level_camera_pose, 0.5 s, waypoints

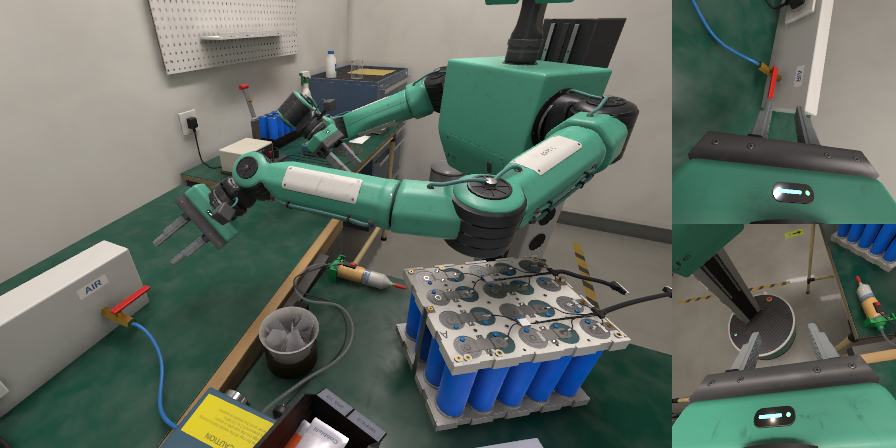R 40 340 847, 71 64 -29, -39 1 -92, 69. L -301 354 489, -78 55 -28, -62 -75 25, 33. Camera 505, 0 53 85, 100 0 0
R510585462571564471461501408069 L425589372422555472438425525033

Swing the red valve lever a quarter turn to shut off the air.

done
